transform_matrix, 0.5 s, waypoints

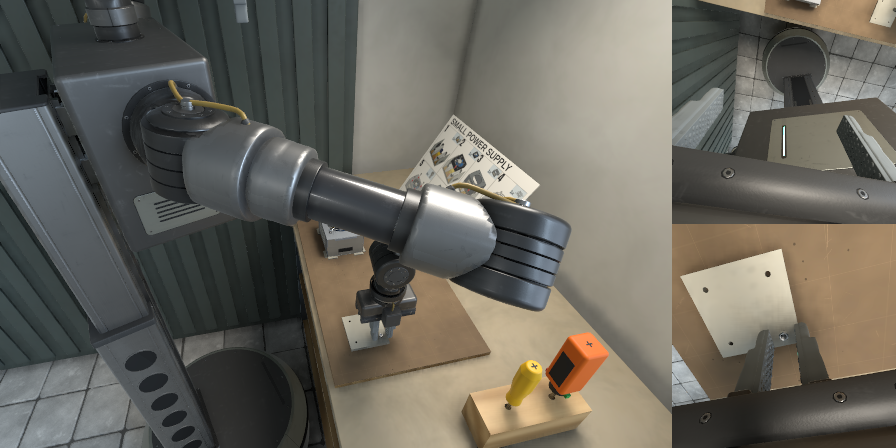R 338 -354 38, 0 0 -100, 94 -34 0, 22. L 270 59 593, 0 0 -100, -35 -94 0, 110. Base. Camera 1 -700 703, 42 66 -62, 85 -53 1
right matrix: 0.338 0.941 -0.003 0.338 0.941 -0.338 -0.002 -0.354 -0.003 -0.002 -1.000 0.038; gripper: 0.022
left matrix: 0.936 -0.352 -0.003 0.270 -0.352 -0.936 0.003 0.059 -0.004 -0.001 -1.000 0.593; gripper: 0.110
base: 0.000 0.000 0.000

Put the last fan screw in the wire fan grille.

right matrix: 0.339 0.941 -0.001 0.338 0.941 -0.339 0.000 -0.353 -0.001 -0.001 -1.000 0.036; gripper: 0.007
left matrix: 0.936 -0.352 -0.003 0.270 -0.352 -0.936 0.003 0.059 -0.004 -0.002 -1.000 0.593
base: 0.000 0.000 -0.001
